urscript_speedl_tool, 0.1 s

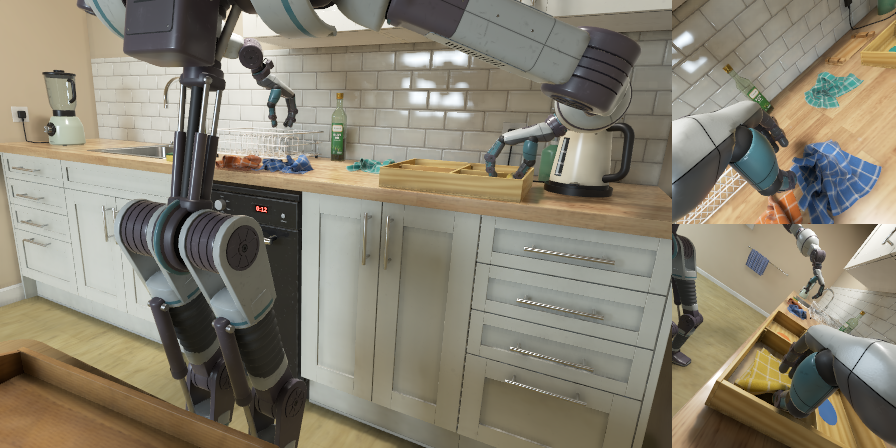R 473 164 1208, -22 97 11, -85 -25 46, 34, tips 21 32 153, 30 86 154, 6 86 154. L -195 45 1615, 0 100 1, -68 0 -73, 45, tips 22 -25 153, 30 -91 154, 6 -91 155. Base. Camera 1128, 1 25 97, 100 -3 0

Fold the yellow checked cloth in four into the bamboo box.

speedl(in_tool([-0.001, 0.013, -0.013, 0.00, 0.00, 0.00]), a=5) # right
rq_move(163) # right
set_thumb([0.000, 0.000, 0.000]) # right
set_index([0.000, 0.000, 0.000]) # right
set_middle([0.000, 0.000, 0.000]) # right
speedl(in_tool([0.000, 0.000, 0.000, 0.00, 0.00, 0.00]), a=5) # left
rq_move(157) # left
set_thumb([0.000, 0.000, 0.000]) # left
set_index([0.000, 0.000, 0.000]) # left
set_middle([0.000, 0.000, 0.000]) # left
set_base([0.000, 0.000, 0.00])
